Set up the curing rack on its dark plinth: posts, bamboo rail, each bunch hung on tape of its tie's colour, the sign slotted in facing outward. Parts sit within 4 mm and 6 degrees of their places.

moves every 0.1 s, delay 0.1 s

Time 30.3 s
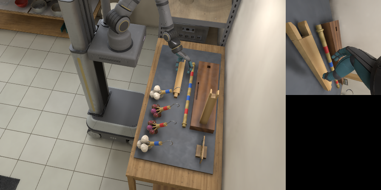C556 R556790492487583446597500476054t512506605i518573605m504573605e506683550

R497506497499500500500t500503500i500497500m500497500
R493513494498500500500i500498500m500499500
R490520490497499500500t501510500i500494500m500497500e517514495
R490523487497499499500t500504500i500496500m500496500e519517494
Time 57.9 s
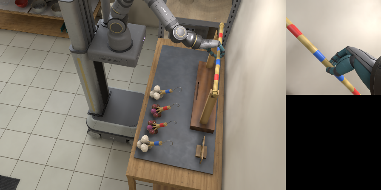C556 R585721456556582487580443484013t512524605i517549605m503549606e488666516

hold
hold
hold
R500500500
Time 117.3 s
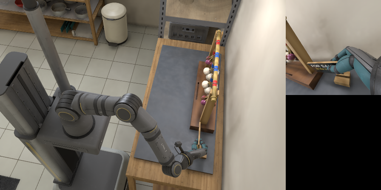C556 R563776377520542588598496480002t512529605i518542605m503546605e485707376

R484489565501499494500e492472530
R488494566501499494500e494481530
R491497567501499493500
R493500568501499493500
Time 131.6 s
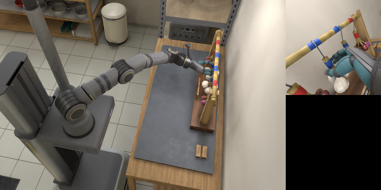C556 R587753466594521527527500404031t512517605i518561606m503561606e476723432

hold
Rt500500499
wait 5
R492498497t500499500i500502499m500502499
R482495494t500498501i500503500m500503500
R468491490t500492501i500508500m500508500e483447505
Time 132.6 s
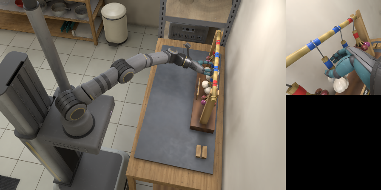C556 R586753466594521527528500404034t512516604i518563605m503563605e476722432

R458487487t500490500i500510500m500510500e477441502
R450484485
R447482484
R452483485
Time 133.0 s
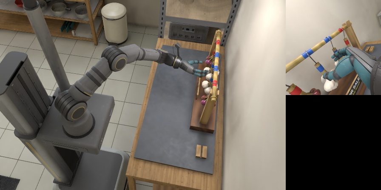C556 R571748462594520527528500404053t512507605i518572605m503573605e469702433

R461486488
R477491492
R489496497
hold
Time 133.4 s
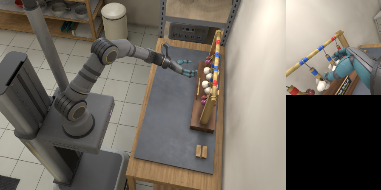C556 R559744458594520527528500404055t512506604i518573605m503573605e461689430

hold
hold
hold
hold
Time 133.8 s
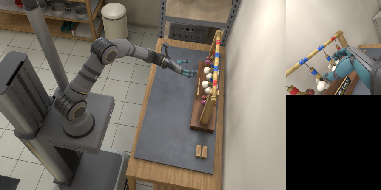C556 R558744458594521527528500404055t512506604i518573605m503573605e461689430

hold
hold
hold
hold
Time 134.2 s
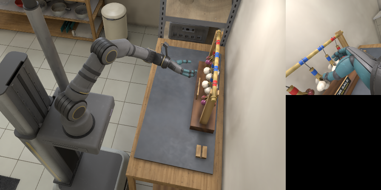C556 R558744458594521527527500404055t512506604i518573605m503573605e461689430

done
